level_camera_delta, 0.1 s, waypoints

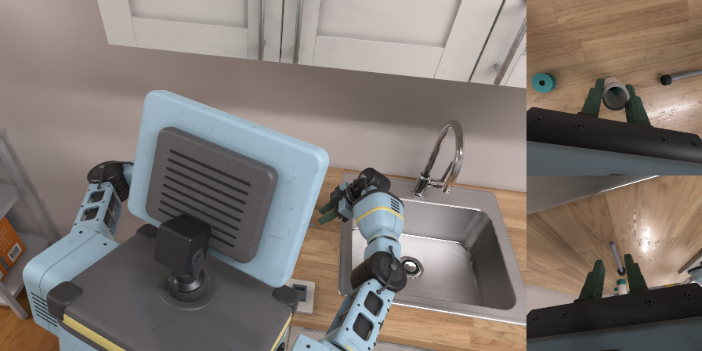R 211 978 813, -57 82 10, -17 0 -99, 31. L -58 942 878, 19 94 29, 83 0 -56, 31. Base. Camera 1040, 2 70 71, 100 -2 0

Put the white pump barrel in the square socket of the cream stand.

R500500500500500500499 L502488496499500500491 B500500500
